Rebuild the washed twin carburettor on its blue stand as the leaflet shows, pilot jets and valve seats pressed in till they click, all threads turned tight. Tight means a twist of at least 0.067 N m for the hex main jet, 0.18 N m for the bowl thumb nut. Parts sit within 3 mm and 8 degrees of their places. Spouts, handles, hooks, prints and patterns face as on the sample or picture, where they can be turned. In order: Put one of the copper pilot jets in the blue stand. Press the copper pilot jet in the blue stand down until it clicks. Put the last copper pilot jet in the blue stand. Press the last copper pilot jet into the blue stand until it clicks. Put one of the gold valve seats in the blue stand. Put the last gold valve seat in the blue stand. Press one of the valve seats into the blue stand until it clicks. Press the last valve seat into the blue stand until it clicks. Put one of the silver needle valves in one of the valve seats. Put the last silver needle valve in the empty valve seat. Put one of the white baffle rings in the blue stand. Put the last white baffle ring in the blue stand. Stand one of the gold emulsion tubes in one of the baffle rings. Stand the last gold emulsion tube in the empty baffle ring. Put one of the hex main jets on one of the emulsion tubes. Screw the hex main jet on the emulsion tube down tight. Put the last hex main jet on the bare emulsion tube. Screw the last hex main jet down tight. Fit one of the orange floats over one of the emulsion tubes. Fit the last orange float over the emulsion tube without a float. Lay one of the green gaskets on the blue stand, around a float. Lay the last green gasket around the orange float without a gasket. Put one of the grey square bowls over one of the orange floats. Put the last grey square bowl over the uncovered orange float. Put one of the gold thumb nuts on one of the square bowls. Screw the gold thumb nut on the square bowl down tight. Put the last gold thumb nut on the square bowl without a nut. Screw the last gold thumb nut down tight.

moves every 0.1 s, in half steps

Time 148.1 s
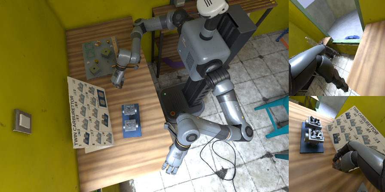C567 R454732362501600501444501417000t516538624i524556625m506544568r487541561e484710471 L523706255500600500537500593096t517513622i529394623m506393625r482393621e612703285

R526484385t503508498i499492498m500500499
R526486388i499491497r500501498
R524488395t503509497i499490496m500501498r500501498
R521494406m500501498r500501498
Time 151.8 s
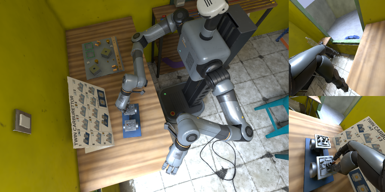C567 R463736327499600502445501416006t517530624i525562625m506543572r487540564e483707437 L523706255500600500537500593096t517513622i529394623m506393625r482393621e612703285

Rm500500503r500500503
Rm500500502r500500502
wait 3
R500494500
R500486500
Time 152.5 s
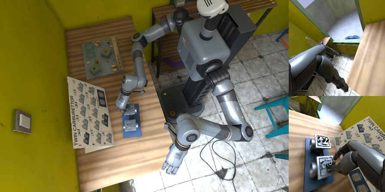C567 R463736327499600502445501416006t517530624i525563625m506543574r487540566e483707437 L523706255500600500537500593096t517513622i529394623m506393625r482393621e612703285

R503480506
R505480517499500499500
R506490521497500500500
R504504519497500500500
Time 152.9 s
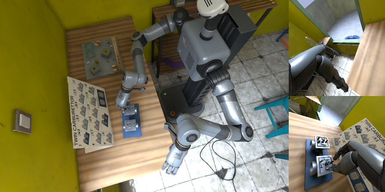C567 R464733329500600501445501416006t517530624i525563625m506543574r487540566e482707439 L524706255500600500537500593096t517513622i529394623m506393625r482393621e612703285

R502512511
R501514507
R503514503
R501518501
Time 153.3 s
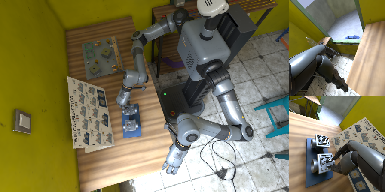C567 R464734332499600499445499416006t517530624i525563625m506543574r487540566e483708441 L524706255500600500537500593096t517513622i529394623m506393625r482393621e612703285

R501520501
R501518501t500500499i500499499
hold
hold
hold
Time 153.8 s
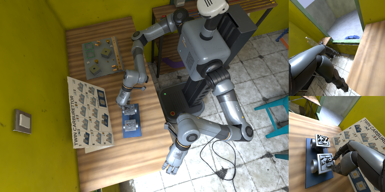C567 R464734331499600498445498416006t517530623i525563624m506543574r487540566e483709442 L524706255500600500537500593096t517513622i529394623m506393625r482393621e612703285

R501506501i500499501
R501492501501500499500
R500470500i500498500
R499450499i500499500
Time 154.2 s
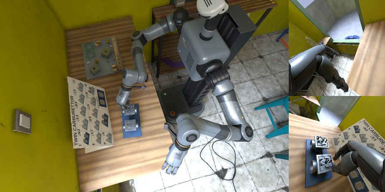C567 R464730332500600499445499417006t517530623i525562625m506543574r487540566e482708441 L523707255500600500537500593096t517513622i529394623m506393625r482393621e612703285

R500448500
R500458500503500500500
R500478500
R500494500
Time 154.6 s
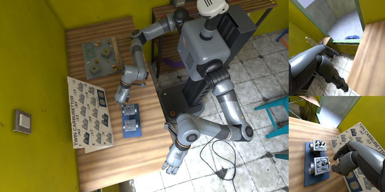C567 R464723332500600500445500416006t517530623i525562625m506543574r487540566e481703439 L524706255500600500537500593096t517513622i529394623m506393625r482393621e612703285

hold
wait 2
Rt499499501i500503501
Rt499490502i501513502
Rt499475502i502528502
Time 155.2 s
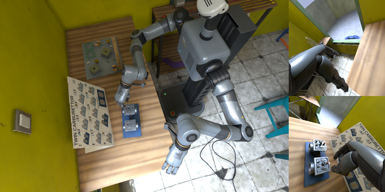C567 R464723332500600500445500416016t516524625i526570627m506543574r487540566e481703439 L523706255500600500537500593096t517513622i529394623m506393625r482393621e612703285

R500500500t500464499i503535499
Rt501468497i503529496
Rt501480496
hold
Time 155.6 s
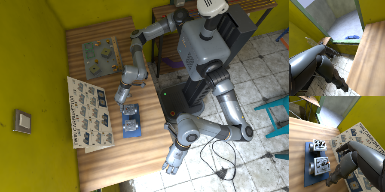C567 R464723332500600500445500416067t517489622i529601625m506543574r487540566e481703439 L523706255500600500537500593096t517513622i529394623m506393625r482393621e612703285

hold
hold
hold
R494504514t500509502i500499500
R485510533500502500500t500514502i500494500
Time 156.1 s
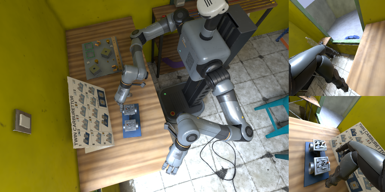C567 R464723333500600500445500416066t517489622i528600625m506543574r487540566e481704440 L524706255500600500537500593096t517513622i529394623m506393625r482393621e612703285

R473518561499504499500t500516498i499490500
R461524587499504499500t500513494i499492499e498516579
R454528600501504499500t500512487i499492493
R451530606501506499500t500512487i499490488
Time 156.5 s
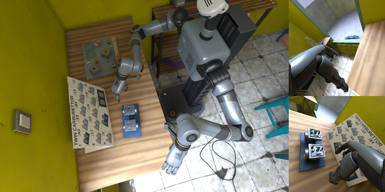C567 R456728350500600500442500418040t517509617i527588624m506543574r487540566e481707457 L523706255500600500538500593096t517513622i529394623m506393625r482393621e612703285

R451530606500506500500t500510490i499489485
R450530607500506500500t500510496i499490490
R451530606501506499500t500510498i499490495
R450530607501506499500t500511500i499490499
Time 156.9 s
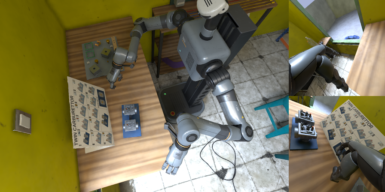C567 R446734370500600499439499421022t517520608i527575610m506543574r487540566e486711477 L523706255500600501538500593096t517513622i529394623m506393625r482393621e612703285

R449530609500506500500i499489500
R451530606500506500500t500497499i500499499
R451530609t500493500i500499500e533484568
R449530609501506501500t500498500i500497500e532478563
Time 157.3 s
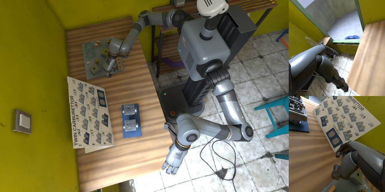C567 R434742397501600499436500423014t517525607i526567609m506543574r487540566e494709493 L523706255500600500537500593096t517513622i529394623m506393625r482393621e612703285

R450528605501506501500e531482553
R452530603500506500500t500504500
R456528596500506500500t500505500
R459530591t500502499i500498499
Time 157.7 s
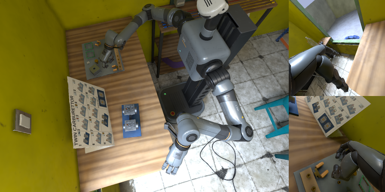C567 R423748419500600499432500427009t517527608i525563609m506543574r487540566e500706503 L523706255500600500538500593096t517513622i529394623m506393625r482393621e612703285

R464532578500504500500t500501500i500499500
R470534564t500499500i500499500
R482534539501504499500t500502499i500498499m500500499r500500499
R492530515t500500499i500501500m500500501r500500501
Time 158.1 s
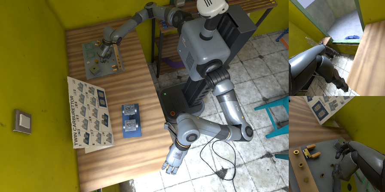C567 R417755432501600499431500428008t517528608i525562609m506543574r487540566e503706506 L523706255500600500537500593096t517513622i529394623m506393625r482393621e612703285

R500520503t500501500
Rr500500501
Rt500501501
hold
hold
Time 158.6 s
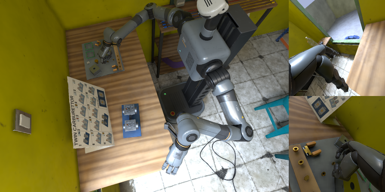C567 R416758433501600500430500429007t517530608i525562609m506543575r487540567e503707506 L523706255500600500537500593096t517513622i529394623m506393625r482393621e612703285

R499508499
R497514500
R497516500
R500516500501500501500
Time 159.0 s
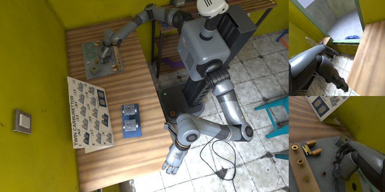C567 R416761433501600499430500428006t518530608i525563609m506543575r487540567e503708505 L523706255500600500537500593096t517513622i529394623m506393625r482393621e612703285

R501510501
hold
hold
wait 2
Rt500504500i500495500
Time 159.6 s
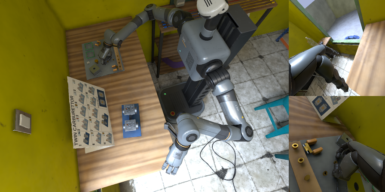C567 R416762433500600500430500428006t518530608i525563609m506543575r487540567e504708505 L523706255500600500537500593096t517513622i529394623m506393625r482393621e612703285

hold
Rt500504500i500495500
Rt500503500i500495500
Ri500495500
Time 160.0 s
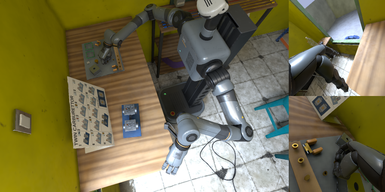C567 R416762433500600500430500429000t518535608i525556609m506543575r487540567e504708505 L523706255500600500537500593096t517513622i529394623m506393625r482393621e612703285

Rt500503500i500495500
Rt500500499i500499499m500500499r500500499
R500502500t500501498i500499498m500500497r500500497
Rt501504498i500497498
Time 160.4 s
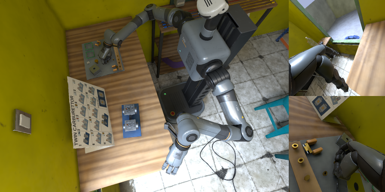C567 R416762433500600500430500429000t517534607i525555609m506543573r487540565e504708505 L523706255500600500537500593096t517513622i529394623m506393625r482393621e612703285

Rm500500497r500500497
Rm500500497r500500497
Rr500501498
Rm500500498r500501498
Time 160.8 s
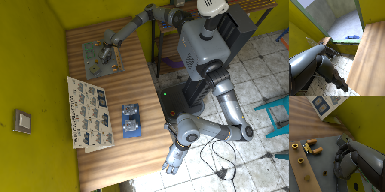C567 R416762433500600500430500429000t517535608i525555609m506543570r487541562e504708505 L523706255500600500537500593096t517513622i529394623m506393625r482393621e612703285

R500492500
R500478500
R502462490499498499500
R508454473499496499500
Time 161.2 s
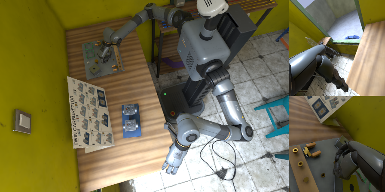C567 R416756431501600500431500428000t517535608i525555609m506543569r487541561e503707505 L523706255500600500537500593096t517513622i529394623m506393625r482393621e612703285

R513454452499494499500
R519462430499492496500
R525472410496488493500
R527476398496486493500
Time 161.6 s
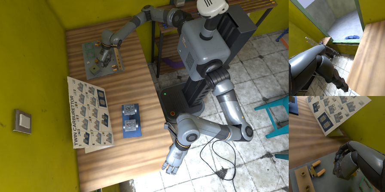C567 R420749418504600498435501424000t517535608i525555609m506543569r487541561e498707500 L523706255500600500537500593096t517513622i529394623m506393625r482393621e612703285

R529480388497486491500
R530482383497486491500
R532482379496484493500
R532482379496484493500e460500420
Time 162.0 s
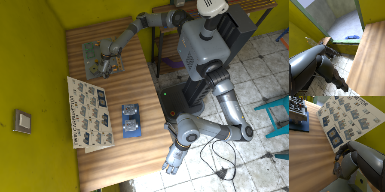C567 R428744389511599497446503416000t517535608i525555609m506543569r487541561e489709485 L523706255500600500537500593096t517513622i529394623m506393625r482393621e612703285

R532482379497484491500e464494418
R532480379497484491500e469492411
R536482381497484491500
R542482381497484491500
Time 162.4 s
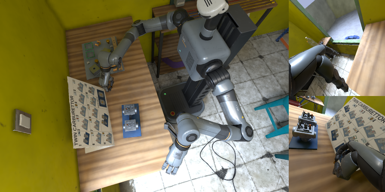C567 R436740363518598498457506410000t517535608i525555609m506543569r487541561e482708466 L523706255500600500537500593096t517513622i529394623m506393625r482393621e612703285

R547482384497484491500
R550482387496484493500
R557482389497486491500
R563482392499486493500
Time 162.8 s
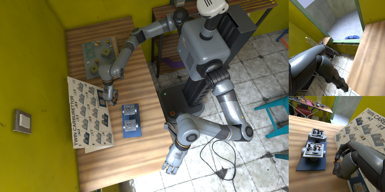C567 R449736338525597499469507405000t517535608i525555609m506543569r487541561e481705445 L523706255500600500537500593096t517513622i529394623m506393625r482393621e612703285

R565482394499484493500
R570484396499484493500
R570486402499486493500
R566488410499488493500e529466417
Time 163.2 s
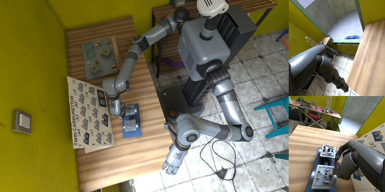C567 R462733318530595502479509403000t517535608i525555609m506543569r487541561e485699424 L523706255500600500537500593096t517513622i529394623m506393625r482393621e612703285

R561494418499488493500
R552502427499488493500
R537512446499492496500e539470439
R519526474e515480472
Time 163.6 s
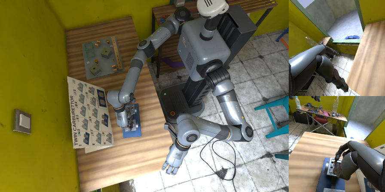C567 R475735302534594506489510401000t517535608i525555609m506543569r487541561e494691407 L524707255500600500537500593096t517513622i529394623m506393625r482393621e612703285

R503524494500500500500
hold
R499502501
hold
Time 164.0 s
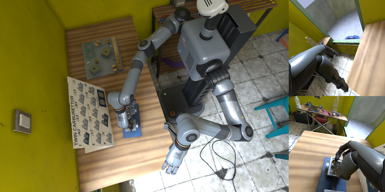C567 R475738302535594505489510401000t517535608i525555609m506543569r487541561e495691406 L523706255500600500538500593096t517513622i529394623m506393625r482393621e612703285

hold
hold
hold
R494498500
R492498500
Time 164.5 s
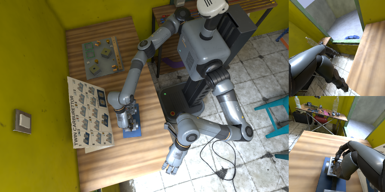C567 R474737302534594505489510401000t517535608i525555609m506543569r487541561e495690405 L523706255500600500537500593096t517513622i529394623m506393625r482393621e612703285

R494498500
hold
hold
hold
hold
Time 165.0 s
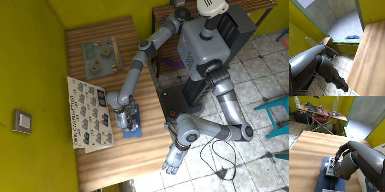C567 R474737302534594505489510401000t517535608i525555609m506543569r487541561e496690405 L523706255500600500537500593096t517513622i529394623m506393625r482393621e612703285

R500502500499502499500e493494504
R501504501502506496500e494494505
R501506501503508494500
R503510500
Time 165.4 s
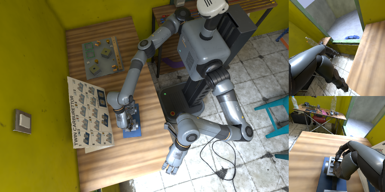C567 R474739302537593505485511402000t517535608i525555609m506543569r487541561e495689405 L523706255500600500537500593096t517513622i529394623m506393625r482393621e612703285

R500510500501502499500e501494499
R500510500e500488500
R499508501e499492499
R499508501e501496501
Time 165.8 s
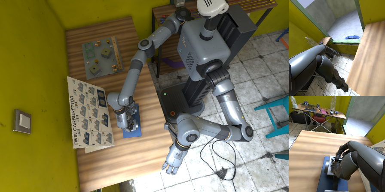C567 R474741302538592506485512402000t517535608i525555609m506543569r487541561e495688405 L523706255500600500537500593096t517513622i529394623m506393625r482393621e612703285

R500508500e501496501
R500506500
R500506500
R500506500
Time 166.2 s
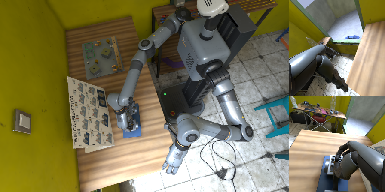C567 R474742302538592506485512402000t517535608i525555609m506543569r487541561e496688404 L523706255500600500537500593096t517513622i529394623m506393625r482393621e612703285

R500504500e501494501
hold
R500500500
hold
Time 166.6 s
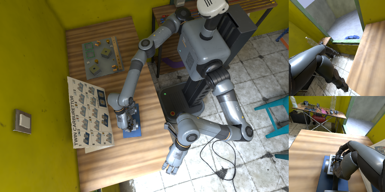C567 R474743302538592506485512402000t517535608i525555609m506543569r487541561e496687404 L524706255500600500537500593096t517513622i529394623m506393625r482393621e612703285

hold
hold
hold
hold
Rt501502500i500497499
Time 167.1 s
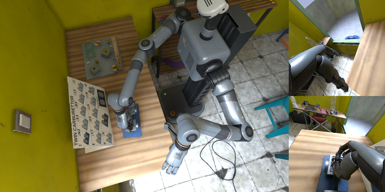C567 R474743302538592506485512402000t517535608i525555609m506543569r487541561e496687404 L523706255500600500537500593096t517513622i529394623m506393625r482393621e612703285

Rt500501500i500499500
Rt500499500i500501500
Rt500498500i500502500
Rt500497500i500503500
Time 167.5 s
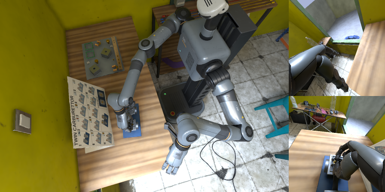C567 R474743302538592506485512402000t517534608i525556610m506543569r487541561e496687404 L523706255500600500537500593096t517513622i529394623m506393625r482393621e612703285

Rt500497500i500504500
hold
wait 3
Rt500501500
R500498500
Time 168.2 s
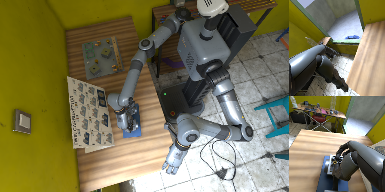C567 R474743302538592506485512402004t517531608i525560610m506543569r487541561e496687404 L523706255500600500537500593096t517513622i529394623m506393625r482393621e612703285

R499492501
R498478504i500502500m500500501r500500501
R490470515m500500503r500499503
R472474540498496504500t500500499i500501499m500500504r500499504
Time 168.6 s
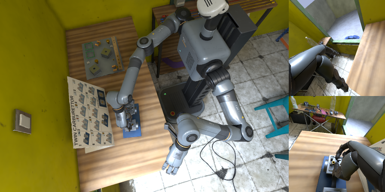C567 R473739303537593506485512402004t517532608i525561610m506543570r487541562e493685406 L524706255500600500537500593096t517513622i529394623m506393625r482393621e612703285

R454486568498494507500m500500504r500500504
R441498589498494507500
R435508597498494507500
R435512606500492508500m500500501r500500501e462504594
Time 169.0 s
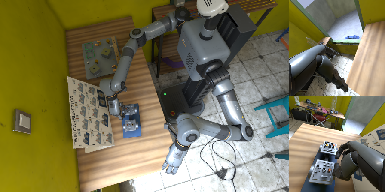C567 R459738323531595505489509401004t517532607i525561609m506543574r487541566e482687425 L523706255500600500538500593096t517513622i529394623m506393625r482393621e612703285

R440514611500492508500e467502597
R445514617500492508500e476508603
R451514620498492510500e483508604
R458514622497492508500e491506604
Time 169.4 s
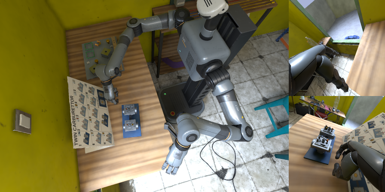C567 R447741349523597505494507400004t517532607i525561609m506543575r487541567e476688447 L523706255500600501538500593096t517513622i529394623m506393625r482393621e612703285

R465514623498492507500
R472514625500492508500
R475516628498492510500
R476516627497492508500e523498597
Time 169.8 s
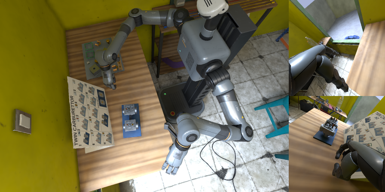C567 R441744373516599504499505400004t517532607i525561609m506543575r487541567e478690471 L523706255500600501538500593096t517513622i529394623m506393625r482393621e612703285

R475516628497494508500e528494591
R475514625498494510500e532496580
R475514625500492508500e533496570
R475516625498492507500e536494565
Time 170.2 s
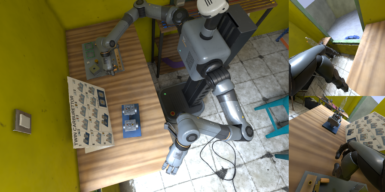C567 R434748404508600502505502400004t517532607i525561609m506543575r487541567e486688490 L524706255500600500537500593096t517513622i529394623m506393625r482393621e612703285

R476516624497492508500e539494562
R478516617497494508500e535494552
R480520607498494507500e529496539
R482522591497494506500e525500529
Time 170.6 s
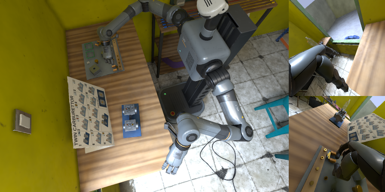C567 R429752428502600500509499400004t517532607i525561609m506543575r487541567e494687501 L523706255500600500538500593096t517513622i529394623m506393625r482393621e612703285

R485526572498496504500e518504519
R490532542e504506504
R497530517e499508499
R500516503e497506497
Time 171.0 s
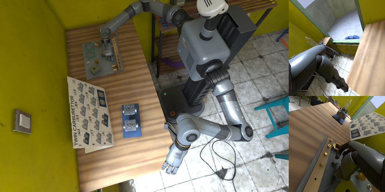C567 R427759436501600499511499401004t517532607i525561609m506543575r487541567e496689503 L523707255500600500538500593096t517513622i529394623m506393625r482393621e612704285

Re499502499
hold
hold
R500500500
hold
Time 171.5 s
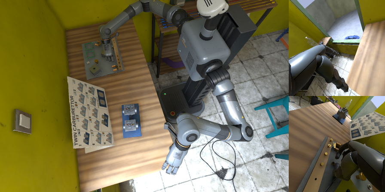C567 R427759436501600499511499401004t517532607i525561609m506543575r487541567e495689503 L523706255500600500537500593096t517513622i529394623m506393625r482393621e612703285

hold
R501506499501498501500t500498500i500502500
R501514499
R501518499
R500514500
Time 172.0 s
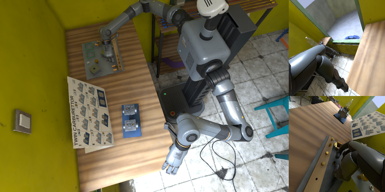C567 R427760436500600500512500401006t517530607i525563609m506543575r487541567e495690503 L524706255500600500537500593096t517513622i529394623m506393625r482393621e612703285

R500508500
hold
hold
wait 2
Rt500506500i500495500
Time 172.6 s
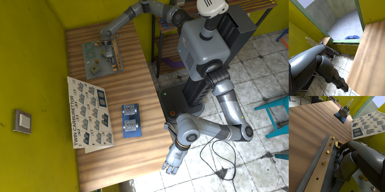C567 R427762436500600500512500401006t517530607i525563609m506543575r487541567e495690503 L523706255500600500537500593096t517513622i529394623m506393625r482393621e612703285

R500500503
Ri500495500
Ri500495500
Rt500502500i500495500
